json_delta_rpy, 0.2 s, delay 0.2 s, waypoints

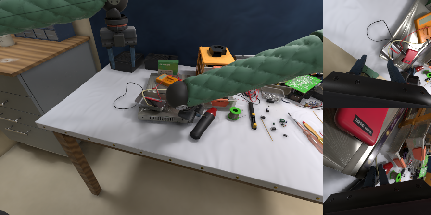R 674 25 787, 59 -32 -75, 70 -25 66, 11. L 642 323 976, 0 0 -100, 47 -88 0, 60. Camera 143 28 1233, 74 22 -64, 28 -96 0

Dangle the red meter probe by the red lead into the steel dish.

{"right": {"position": {"x": 6.2, "y": -7.4, "z": -10.2}, "rotation": {"roll": -0.2, "pitch": -0.3, "yaw": -0.1}, "grip": 0.13}, "left": {"position": {"x": -1.7, "y": 0.6, "z": 0.6}, "rotation": {"roll": -0.2, "pitch": -0.1, "yaw": -0.1}}}
